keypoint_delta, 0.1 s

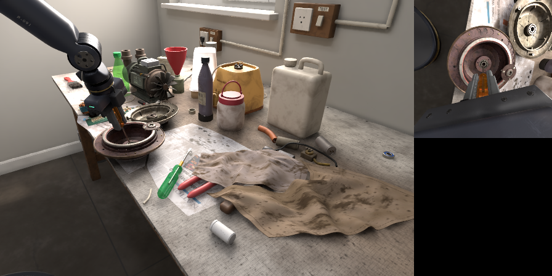R -254 343 696, 11 95 29, 35 -31 88, 19. Base. Camera 461, 0 49 87, 100 0 0

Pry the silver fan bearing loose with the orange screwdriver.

R501508501507494519493506485 B500500500
